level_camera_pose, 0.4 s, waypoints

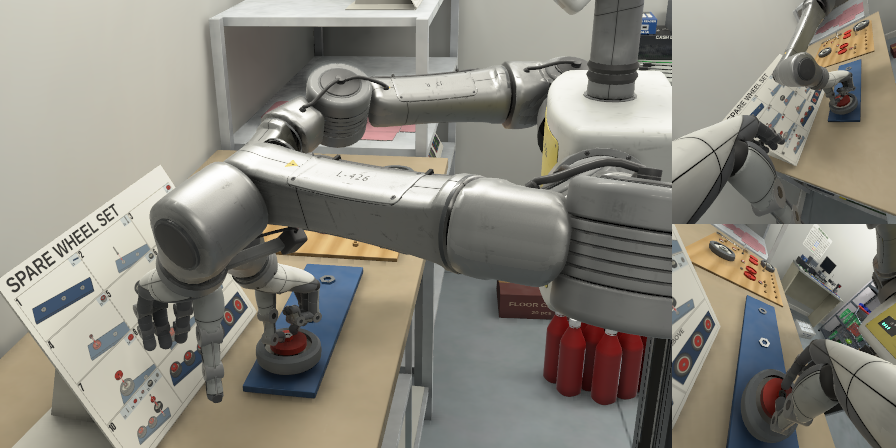R -95 644 1036, 1 100 -2, 68 1 74, 4, tips 17 36 122, 19 66 124, 6 47 79, -11 44 71. L -167 477 727, 0 100 0, 55 0 -83, 104, tips 9 10 133, 25 -112 135, 6 -113 135, -11 -113 131. Base. Camera 708, -1 41 91, 100 4 0
R476661509501600498568501574004t500500500i500500500m500500500r500500500 L458619432500600500555500417104t500500500i500500500m500500500r500500500 B500500500

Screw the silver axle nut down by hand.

R476661509500600499483501599005m500500501r500500499 B500501500
